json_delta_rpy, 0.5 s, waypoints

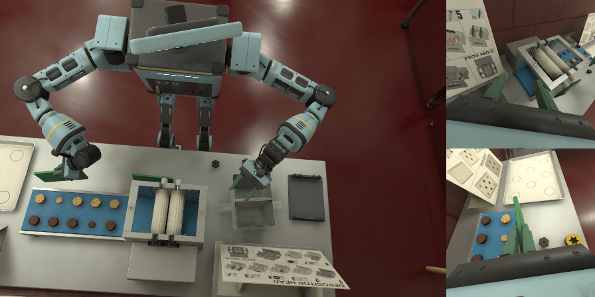R 467 -456 206, 12 -75 -65, -99 -16 0, 10. L 537 264 328, 61 -54 -57, -66 -75 0, 58. Base. Camera 887 139 1506, -41 4 -91, -6 100 7

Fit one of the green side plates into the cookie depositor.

{"right": {"position": {"x": 55.8, "y": 131.8, "z": 89.1}, "rotation": {"roll": 1.1, "pitch": 0.5, "yaw": 34.3}, "grip": 0.00}, "left": {"position": {"x": 0.1, "y": 0.0, "z": 0.5}}, "base": {"forward": -0.1, "left": -0.1, "turn_left": 0.0}}
